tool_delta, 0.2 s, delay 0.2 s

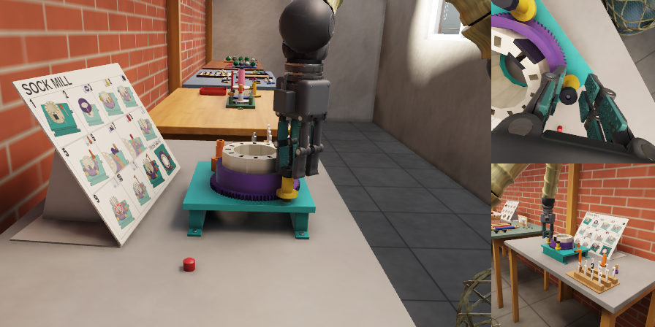R 96 218 706, 0 100 0, 58 0 -82, 31. Base. Camera 346, 1 30 95, 100 -3 0

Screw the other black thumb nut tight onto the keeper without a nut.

R484492500500501500499 B500500501
